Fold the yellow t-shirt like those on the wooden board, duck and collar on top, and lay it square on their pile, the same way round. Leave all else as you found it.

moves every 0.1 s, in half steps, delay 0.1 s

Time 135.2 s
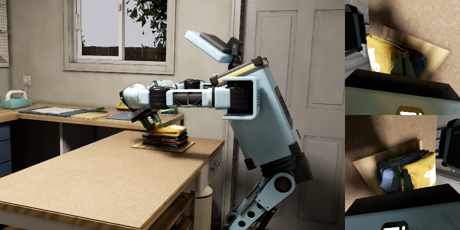C508 R485592735554582479578443475007e529541768 L475592700556582486422558525005e488543644

R497502503501500502505 L498502501501500502512
R496500502502500504500 L496500502502500504500
R494500501502500505500 L495498502501500506500
R492498501503500507500 L493498503501500508500
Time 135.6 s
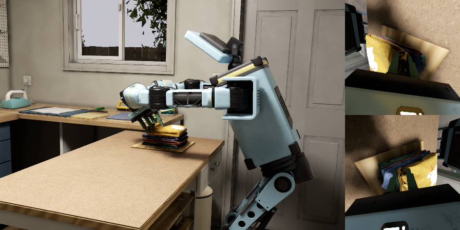C508 R485592735552583480579444475020e529541769 L474593700555583486421556525020e487543643

R492500501503500507500 L493500503503500507500
R489500505501502508500 L488502503503500507500
R487500506502500510500 L486502504502500510500e500488496
R485502505503500512500 L485500505503500512500e499486494
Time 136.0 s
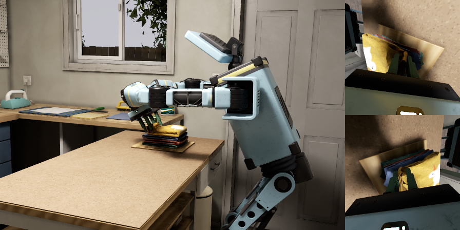C508 R483592736547586481582449473020e530539770 L473593701550586488418551526020e487542643

R485502505503500512500 L485500505503500512500e498490496
R483502506503500512500 L483502506503500512500
R481502506504500514500 L481502506506500513500
R481502506504500514500 L481500506506500513500
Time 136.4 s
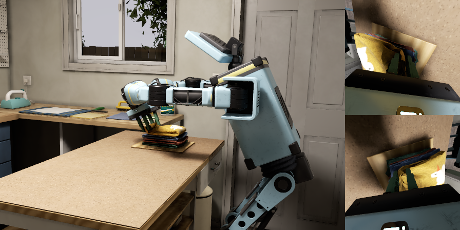C508 R479592737540590483586457472020e530538771 L469593702542590490414543527020e487539642

R481500506506500513500e501486502 L483500506504500514500
R481500506506500513500e501486502 L481502506504500514500
R482500504503500512500e502490504 L480502505503500512500
R483502506503500512500 L482500504503500512500
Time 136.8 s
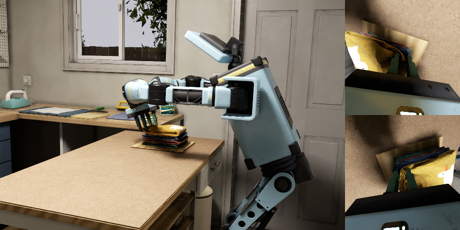C508 R475592738530594487590467471020e530536772 L465593703533594493410533529020e487538641

R483500506503500512503 L483498506503500512503
R483498506502500510500 L481496506504500509500
R480496505502500510500 L482496508504500509500
R480490505504500509500 L481492506502500510500
